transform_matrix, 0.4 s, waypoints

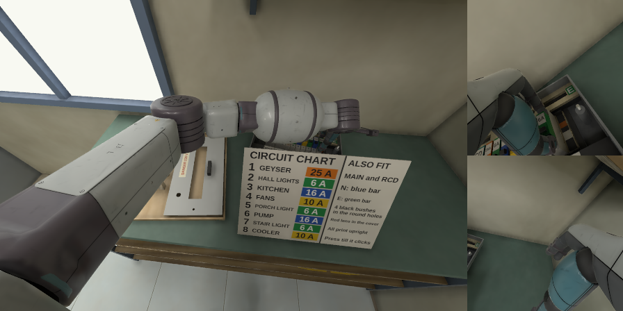R 466 -545 411, 0 0 -100, 87 -49 0, 119, tips 21 -14 152, 30 130 154, 6 130 155. L 715 -332 78, 1 -2 -100, -97 23 -1, 23, tips 21 -28 152, 22 -87 154, 9 -56 79. Base. Head 3 52. Camera 191 7 625, 62 3 -78, 5 -100 0
right matrix: 0.494 0.869 0.003 0.466 0.869 -0.494 -0.001 -0.545 0.000 0.003 -1.000 0.411; gripper: 0.119; thumb: 0.021 -0.014 0.152; index: 0.030 0.130 0.154; middle: 0.006 0.130 0.155
left matrix: -0.234 -0.972 0.009 0.715 -0.972 0.234 -0.017 -0.332 0.015 -0.012 -1.000 0.078; gripper: 0.023; thumb: 0.021 -0.028 0.152; index: 0.022 -0.087 0.154; middle: 0.009 -0.056 0.079
base: 0.000 0.000 0.000
head: 0.051 0.903

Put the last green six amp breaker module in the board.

right matrix: 0.493 0.870 0.000 0.470 0.870 -0.493 -0.001 -0.547 -0.001 0.001 -1.000 0.409
left matrix: -0.235 -0.972 -0.001 0.715 -0.972 0.235 -0.004 -0.331 0.004 0.000 -1.000 0.079; gripper: 0.009; thumb: 0.023 -0.043 0.150; index: 0.024 -0.071 0.151
